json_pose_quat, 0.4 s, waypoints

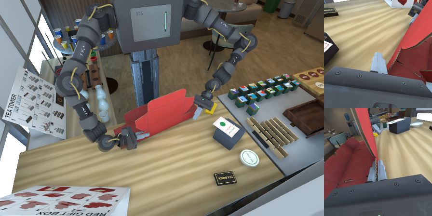R 537 -173 47, -11 96 -25, 99 11 0, 3. L 530 116 56, 47 -69 -55, -82 -57 0, 0. Base. Camera 1017 -266 787, -63 23 -74, 34 94 1
{"right": {"position": [0.537, -0.173, 0.047], "rotation": [0.457, -0.528, -0.589, -0.407], "gripper": 0.003}, "left": {"position": [0.530, 0.116, 0.056], "rotation": [0.221, 0.781, -0.408, 0.418], "gripper": 0.000}, "base": [0.000, 0.000, 0.000]}

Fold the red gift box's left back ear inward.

{"right": {"position": [0.538, -0.173, 0.047], "rotation": [0.453, -0.526, -0.591, -0.411], "gripper": 0.000}, "left": {"position": [0.524, 0.135, 0.052], "rotation": [0.154, 0.837, -0.293, 0.435], "gripper": 0.010}}
